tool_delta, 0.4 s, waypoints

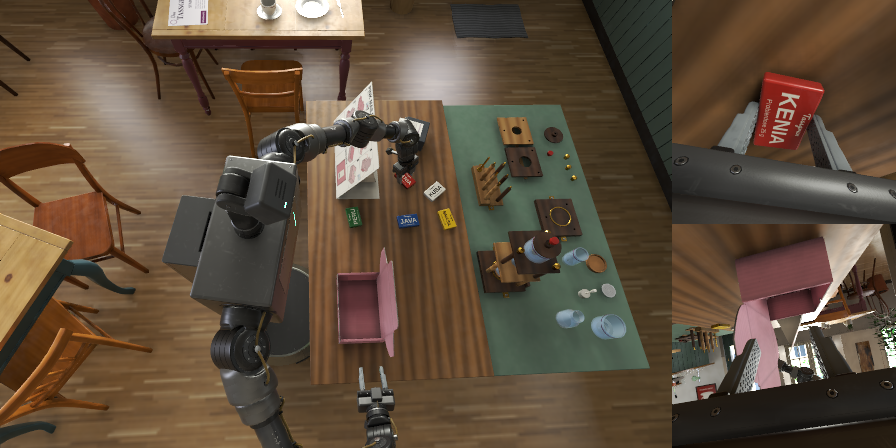R 171 1294 10, -4 50 87, -100 1 -5, 56. L 374 1450 829, 17 98 -10, 77 -7 63, 55. Base. Camera 2249, 4 92 38, 100 -4 0

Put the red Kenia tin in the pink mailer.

R500499500 L492503458508500498490 B500500500
